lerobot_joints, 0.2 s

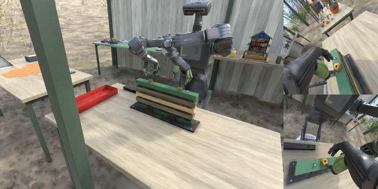R joints 92 17 -80 52 123 -111 -101, 501 -99 1054, -2 0 -100, -83 55 2, 37, tips 15 21 124, 24 73 125, 6 72 125, -10 40 66, -22 39 59. L joints 113 8 -114 74 102 -112 154, 509 112 1054, 0 0 -100, 12 -99 0, 37, tips 15 -21 125, 23 -72 125, 6 -73 126, -10 -40 66, -22 -39 59. Torso joints 427. Base. Camera 1325 435 1399, -72 -53 -45, -59 81 0
{"right_j1.pos": 92.2, "right_j2.pos": 17.0, "right_j3.pos": -79.8, "right_j4.pos": 52.4, "right_j5.pos": 122.5, "right_j6.pos": -111.4, "right_j7.pos": -100.6, "right_grip.pos": 38, "right_thumb_x.pos": 14.8, "right_thumb_y.pos": 21.1, "right_thumb_z.pos": 124.0, "right_index_x.pos": 23.8, "right_index_y.pos": 73.0, "right_index_z.pos": 125.0, "right_middle_x.pos": 6.1, "right_middle_y.pos": 72.3, "right_middle_z.pos": 125.1, "right_ring_x.pos": -9.7, "right_ring_y.pos": 40.1, "right_ring_z.pos": 65.7, "right_little_x.pos": -21.6, "right_little_y.pos": 39.0, "right_little_z.pos": 59.5, "left_j1.pos": 112.9, "left_j2.pos": 7.8, "left_j3.pos": -113.7, "left_j4.pos": 73.8, "left_j5.pos": 102.1, "left_j6.pos": -111.7, "left_j7.pos": 154.1, "left_grip.pos": 39, "left_thumb_x.pos": 15.0, "left_thumb_y.pos": -20.6, "left_thumb_z.pos": 124.6, "left_index_x.pos": 23.2, "left_index_y.pos": -72.2, "left_index_z.pos": 125.2, "left_middle_x.pos": 6.2, "left_middle_y.pos": -73.1, "left_middle_z.pos": 125.5, "left_ring_x.pos": -9.7, "left_ring_y.pos": -40.2, "left_ring_z.pos": 66.0, "left_little_x.pos": -21.5, "left_little_y.pos": -39.2, "left_little_z.pos": 59.4, "t1.pos": 426.9, "forward.pos": 0.0, "left.pos": 0.0, "turn_left.pos": 0.0}

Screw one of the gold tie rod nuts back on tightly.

{"right_j1.pos": 91.6, "right_j2.pos": 16.9, "right_j3.pos": -80.0, "right_j4.pos": 52.4, "right_j5.pos": 122.2, "right_j6.pos": -110.9, "right_j7.pos": -101.1, "right_grip.pos": 38, "right_thumb_x.pos": 14.9, "right_thumb_y.pos": 21.1, "right_thumb_z.pos": 124.0, "right_index_x.pos": 23.8, "right_index_y.pos": 73.2, "right_index_z.pos": 125.0, "right_middle_x.pos": 6.1, "right_middle_y.pos": 72.5, "right_middle_z.pos": 125.1, "right_ring_x.pos": -9.8, "right_ring_y.pos": 40.9, "right_ring_z.pos": 65.8, "right_little_x.pos": -21.4, "right_little_y.pos": 39.0, "right_little_z.pos": 59.6, "left_j1.pos": 113.4, "left_j2.pos": 7.1, "left_j3.pos": -115.9, "left_j4.pos": 73.9, "left_j5.pos": 103.4, "left_j6.pos": -109.8, "left_j7.pos": 154.1, "left_grip.pos": 38, "left_thumb_x.pos": 14.5, "left_thumb_y.pos": -20.6, "left_thumb_z.pos": 123.8, "left_index_x.pos": 23.2, "left_index_y.pos": -72.4, "left_index_z.pos": 125.2, "left_middle_x.pos": 6.3, "left_middle_y.pos": -73.1, "left_middle_z.pos": 125.6, "left_ring_x.pos": -9.8, "left_ring_y.pos": -40.1, "left_ring_z.pos": 66.5, "left_little_x.pos": -21.3, "left_little_y.pos": -39.4, "left_little_z.pos": 60.2, "t1.pos": 426.6, "forward.pos": 0.1, "left.pos": 0.0, "turn_left.pos": 0.0}
